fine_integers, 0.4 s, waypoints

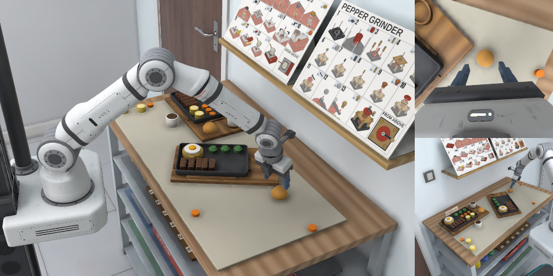R 712 -121 936, 25 18 -95, 56 -83 -1, 67. Base. Camera 181 -1333 1968, 20 81 -55, 97 -24 0
71206,-12136,93639,-28769,-8739,-4526,6735,0,0,0

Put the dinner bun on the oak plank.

72773,-11579,88757,-28871,-8709,-4683,6735,-2,1,5
